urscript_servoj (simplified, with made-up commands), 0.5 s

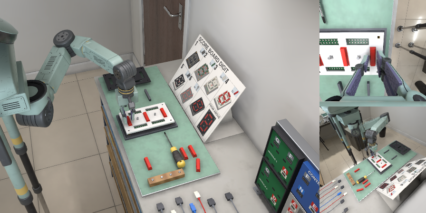R joints -64 103 75 128 71 93 24, 585 -18 70, 0 0 -100, -100 2 0, 22. Torso joints 618. Base. Camera 333 -1082 1115, 26 69 -67, 94 -34 0
servoj([-1.1118, 1.7929, 1.3172, 2.2394, 1.2431, 1.6256, 0.4261])
rq_move(209)
set_torso([0.618])
set_base([0.000, 0.000, 0.0000])

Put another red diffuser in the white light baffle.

servoj([-0.8578, 1.9012, 1.2922, 2.1340, 1.1472, 1.6173, 0.2581])
rq_move(203)
